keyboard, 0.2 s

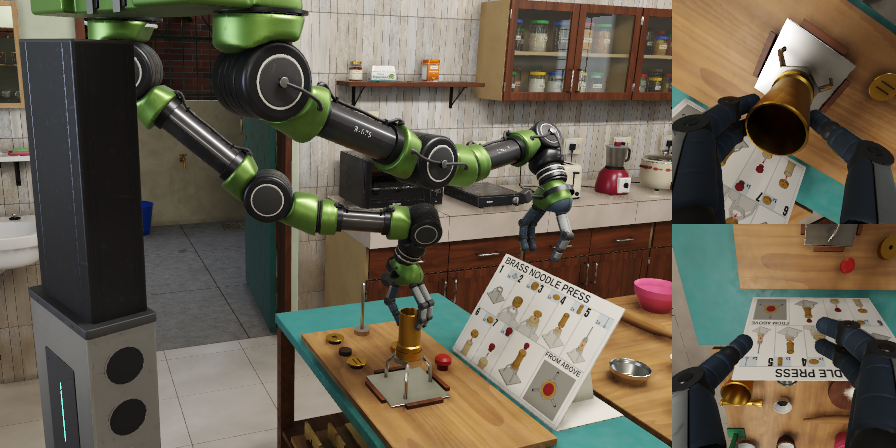R 456 396 1339, -11 99 -5, -46 -1 89, 61, tips 0 -40 145, 12 39 146, -12 38 146. L 183 586 1381, 15 98 -14, -70 20 69, 44, tips 0 31 145, 12 -30 147, -12 -29 146. Base. Camera 774, 1 25 97, 100 -2 0

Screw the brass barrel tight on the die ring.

L> r7 w1 x1 thumb 0 11 2 index 0 -11 2 middle 0 -9 2
